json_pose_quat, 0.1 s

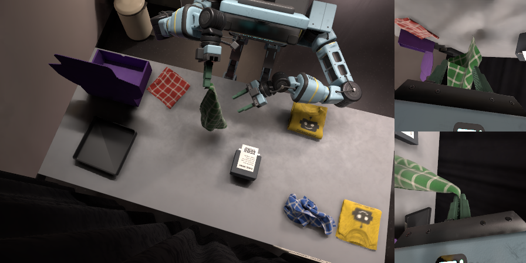R 610 -126 1282, 89 15 -43, 35 40 85, 3. L 513 -8 962, 50 -73 -47, 82 57 -2, 59. Base. Camera 1033 4 2142, -28 -12 -95, -28 96 -4
{"right": {"position": [0.610, -0.126, 1.282], "rotation": [0.407, 0.428, 0.731, 0.342], "gripper": 0.003}, "left": {"position": [0.513, -0.008, 0.962], "rotation": [0.454, 0.393, 0.761, -0.246], "gripper": 0.059}, "base": [0.000, 0.000, 0.000]}

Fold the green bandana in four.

{"right": {"position": [0.610, -0.127, 1.284], "rotation": [0.379, 0.482, 0.700, 0.367], "gripper": 0.006}, "left": {"position": [0.512, -0.007, 0.963]}}
